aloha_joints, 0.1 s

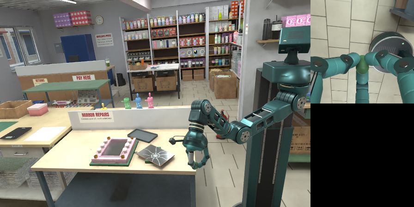R joints 59 69 69 23 -103 156, 423 -484 289, 0 -1 -100, -92 38 0, 9, tips 0 -12 151, 11 6 151, -12 7 151. Torso joints 656. Base. Camera 1109 -491 827, -92 -19 -35, -16 98 -9
[1.027, 1.199, 1.212, 0.400, -1.790, 2.721, 0.06, 0.000, -0.012, 0.151, 0.011, 0.006, 0.151, -0.012, 0.007, 0.151, 0.656, 0.000, 0.000, 0.000]

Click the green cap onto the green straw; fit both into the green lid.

[1.030, 1.198, 1.217, 0.403, -1.793, 2.722, 0.27, -0.001, 0.019, 0.128, -0.029, -0.012, 0.115, 0.030, -0.017, 0.105, 0.656, -0.031, 0.000, 0.000]
